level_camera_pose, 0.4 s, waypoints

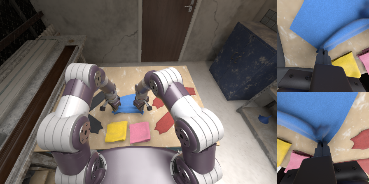R 19 727 418, 0 100 0, 74 0 68, 5. L -161 722 413, -1 100 -1, 75 0 -66, 4. Base. Head 0 52. Camera 1599, 0 79 62, 100 0 0
R505682355500600500574500568005 L460681353499600499575500434004 B500500500 E500500

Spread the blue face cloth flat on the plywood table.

R505686354500600499574500567000 L460686352499600499575500434002
